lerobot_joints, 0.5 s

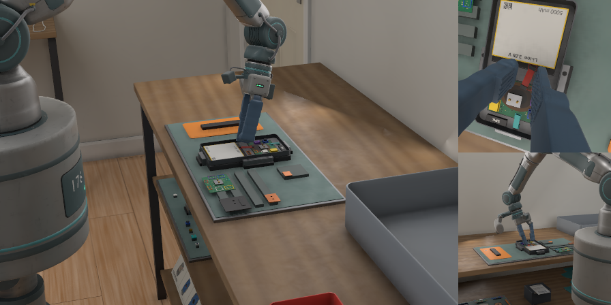R joints -37 59 83 -9 59 31, 486 298 47, -21 -32 -92, -23 94 -27, 22. Torso joints 232. Base. Camera 574 -1356 706, -7 92 -39, 100 6 -4
{"j1.pos": -36.5, "j2.pos": 59.2, "j3.pos": 83.2, "j4.pos": -8.7, "j5.pos": 58.9, "j6.pos": 30.7, "grip.pos": 25, "t1.pos": 232.1, "forward.pos": 0.0, "left.pos": 0.0, "turn_left.pos": 0.0}

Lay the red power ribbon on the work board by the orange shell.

{"j1.pos": -32.6, "j2.pos": 49.9, "j3.pos": 102.1, "j4.pos": -1.1, "j5.pos": 28.8, "j6.pos": 27.9, "grip.pos": 25, "t1.pos": 232.0, "forward.pos": 0.0, "left.pos": 0.1, "turn_left.pos": 0.0}
